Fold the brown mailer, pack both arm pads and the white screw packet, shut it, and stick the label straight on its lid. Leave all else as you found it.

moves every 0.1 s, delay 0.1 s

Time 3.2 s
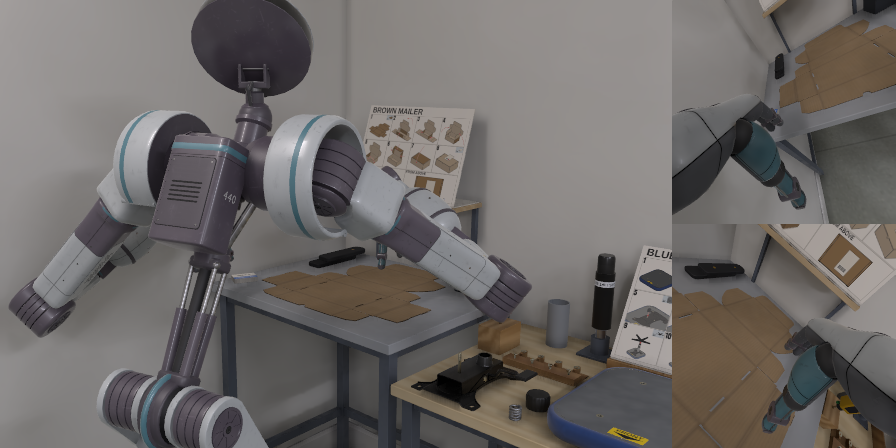C512 R537628724500600499549501587119t521486652i530630654m506630655e584616612 L408631729500600500451500413119t521514652i530370654m506370654e321637643

hold
Li499500500m500502500
Li497500500m500524498
Li494500500m500554482
Li493500499m502568454
Lm503550448
Lm502523461
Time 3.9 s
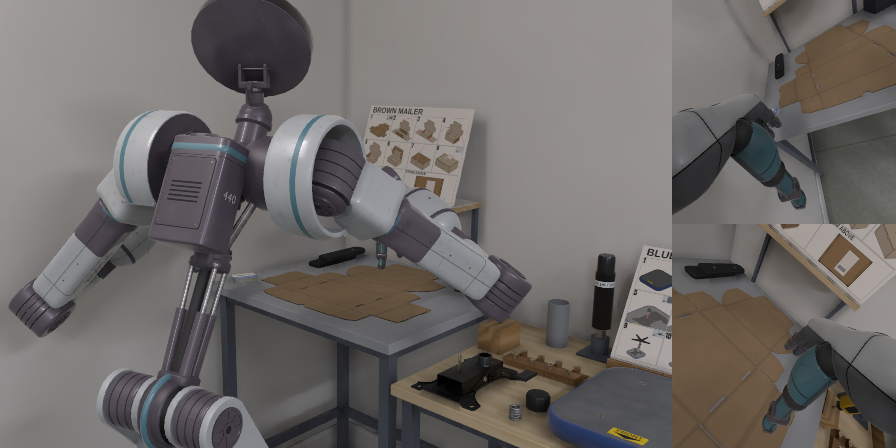C512 R537628724500600499549501587119t521486652i530630654m506630655e584616612 L408631729500600500451500413090t521514652i523372654m507434625e321637643

hold
Lm500502492
Lm500500494
Ri499500500m500498500
Ri497500500m500476498
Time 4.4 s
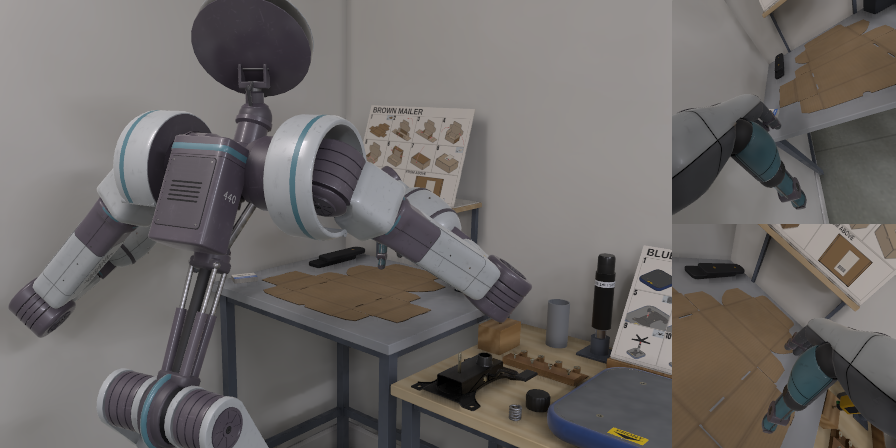C512 R537628724500600499549501587119t521486652i530630654m506630655e584616612 L408631729500600500451500413083t521514652i522375654m508445594e321637643

Ri494500500m501446482
Ri493500499m502432454
Rm502449448
Rm502477461
hold
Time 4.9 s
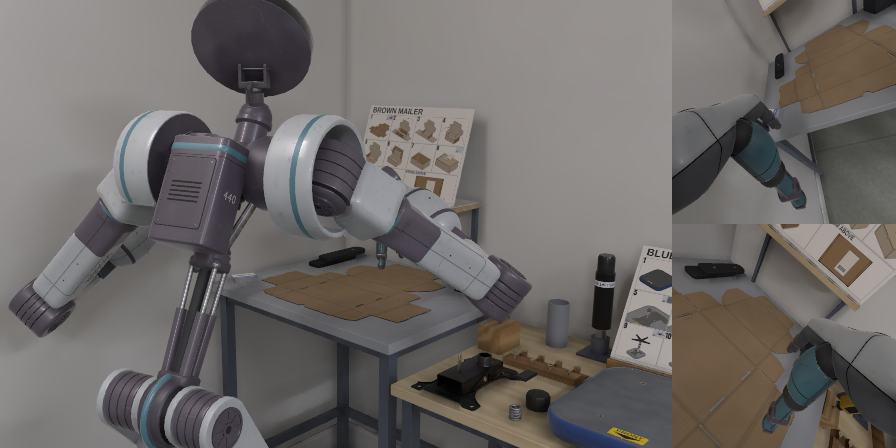C512 R537628724500600499549501587085t521486652i522626654m508557607e584616612 L408631729500600500451500413083t521514652i522375654m508445593e321637643

Rm501498492
Ri499499500m500500494 Li499501500
R500499500t500503501i499496500 L500499500t500497501i499504500
R500498500t500507501i499493500 L500498501t500493501i500507500
R500497500t500510501i500493499 L500498501t500490501i500507499
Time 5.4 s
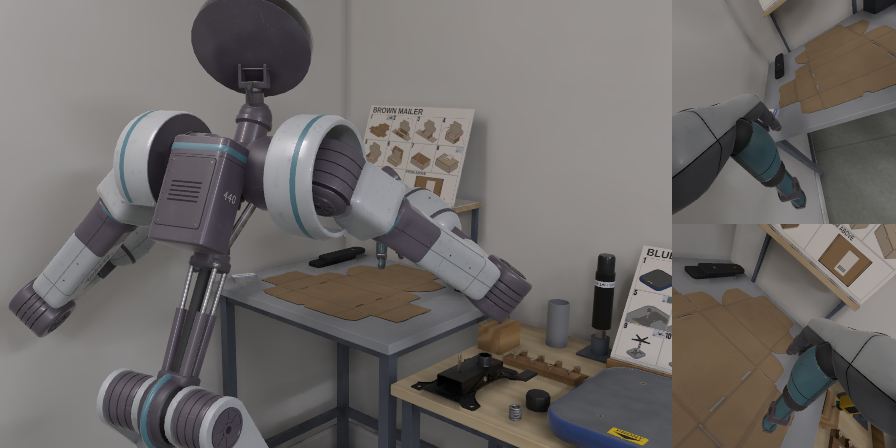C512 R537628724500600499549501587079t521487652i521619656m508555593e584616612 L408631729500600500451500413079t522513652i521380656m508445593e321637643

Rt500511501i500493499 Lt500489501i500507499
R500500500t500510500i500493499 Lt500490500i500507499
Rt500510500i500492500 Lt500490500i500508500
Rt500511500i500490497 Lt500489500i500510497
Rt500510499i501489491 Lt500490499i501511491
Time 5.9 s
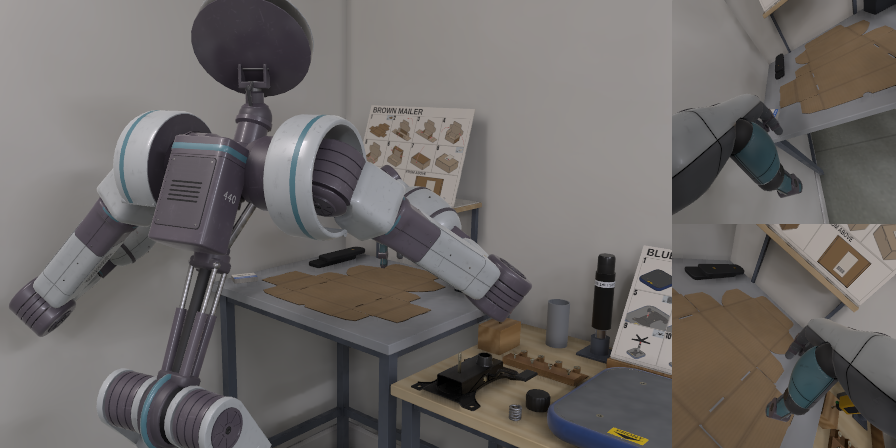C512 R537627724500600499549501587057t522504653i521608655m508555593e584616613 L408631729500600500451500413057t522496653i522392655m508445593e321637644

Rt500510494i501491488 Lt500490493i500505495
Rt501511487i501496492 Lt501491491i500503495
Rt502509485i501497492 Lt500492500i500507498m500501498 B498500494
Rt502507497i501496498m500500499 Lt499504505i500502496m500501500 B494501479
Rt499498503i500499498m500499500 Lt499503503i500499498 B489502460
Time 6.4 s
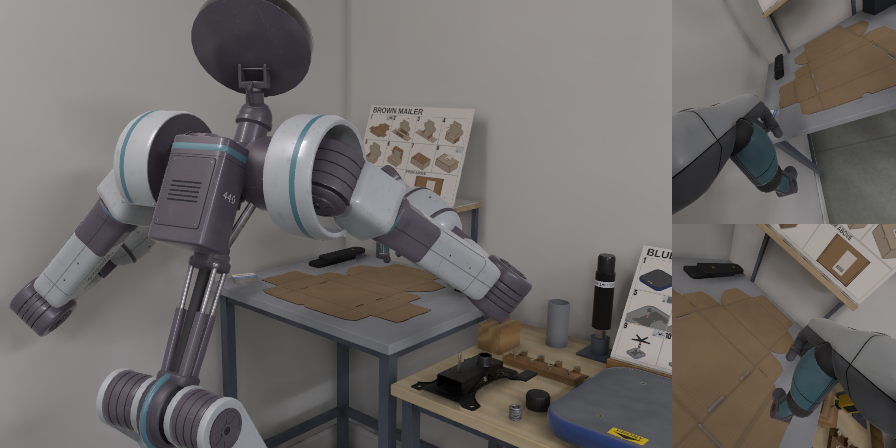C512 R538627722500600499550501587034t523521640i523595641m508555593e584616612 L409631730500600500450500413036t522482649i522404646m508446592e321637644

Rt500501497i500500498 Lt501500493 B485503445
Rt500505494i501496499m500500499 Lt501489494i501506500m500500499 B482504438
Rt501512493i501490498m500500496 Lt500500497i500499500m500500499 B482504437
Rt500498499i500501499m500500499 Lt500501498m500499500 B484503443
Rt500497501i500502500m500500501 Lt500503497i499496500 B487502455
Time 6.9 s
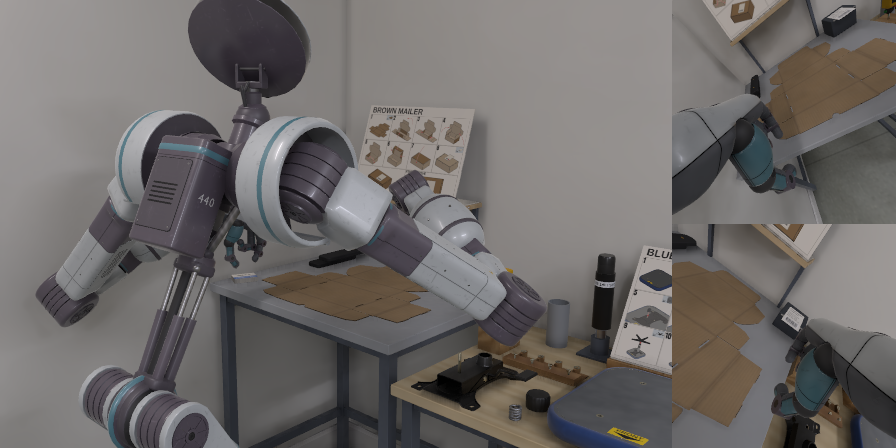C512 R559627693500600500567501575023t524528637i524588639m508554590e582616578 L434630726500600500434500425034t522480647i523404645m508446592e329636660

Rt500498501i500501500m500500499 Li500499500 B492502472
Rt500498499i500502500m500500502
Rt500498498
hold
hold
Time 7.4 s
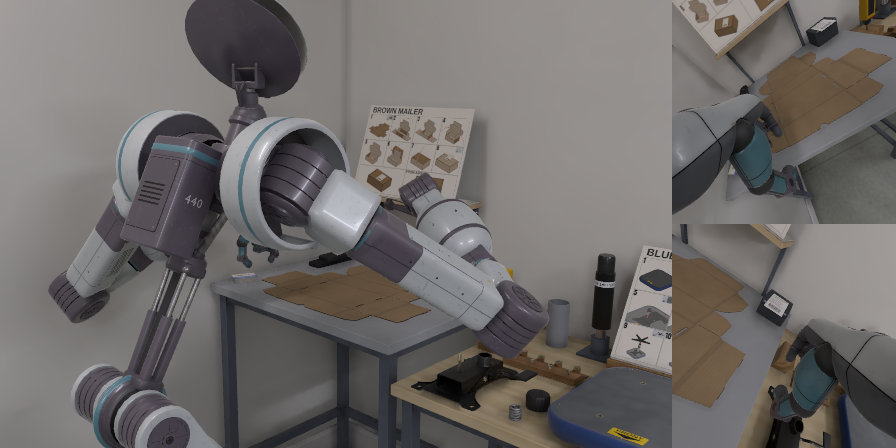C512 R564627682499600500571501570031t524523637i524593639m508554593e578616562 L442631724500600500429500430038t522482643i522402645m508445593e334636667

hold
hold
hold
hold
hold
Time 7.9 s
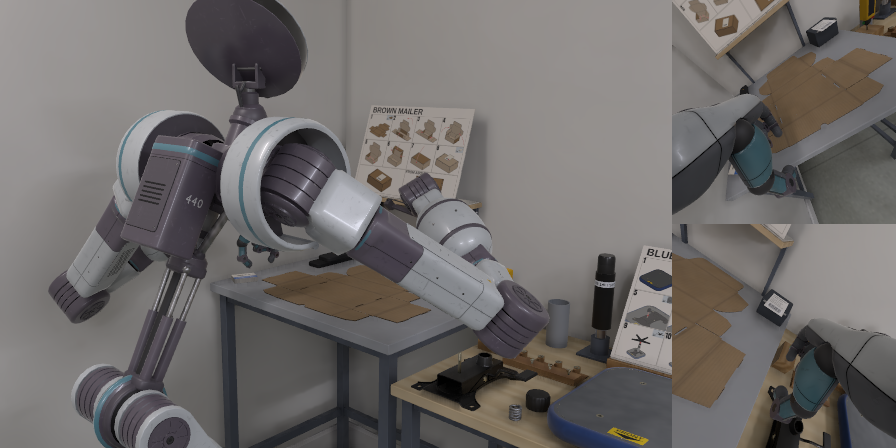C512 R564627682500600500571501570032t524522637i524594639m508554593e578616562 L442631724500600500429500430038t522482643i522402645m508445593e334636666

R500494500e493505502 L500495500e496492503
R501484500e484506505 L501486500e491479505
R501474501501500499500e478501506 L501477501501500499500e489468506
R500469501e477495507 L500471501e490464507
R499469500e478492508 L500469501e491464509
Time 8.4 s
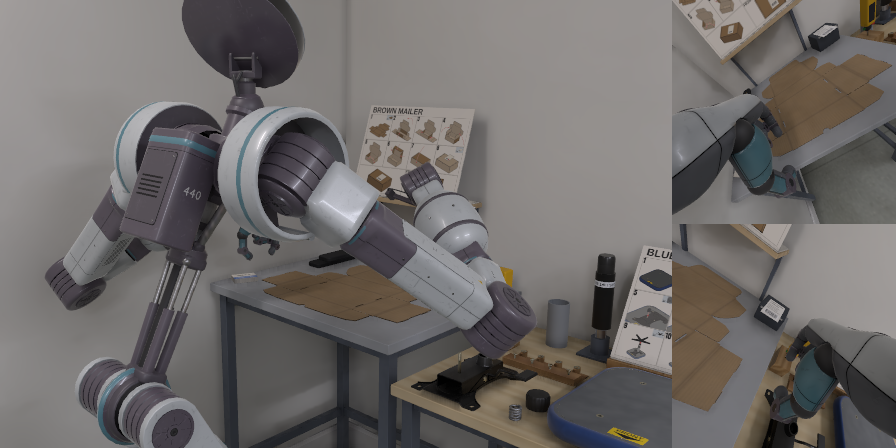C512 R565619683500600501571499570032t524522637i524594639m508554593e573617564 L442623724501600501429501430038t522482643i522402645m508445593e332629669

R500473500e480489505 L500473500e493468505
R500480500e480488502 L500479500e494471501
R499484500e478489500 L500482499e493472499
R499490499e475491497 L499487499e492473497
R499501499499500500500e476501498 L499498498499500501500e492480497
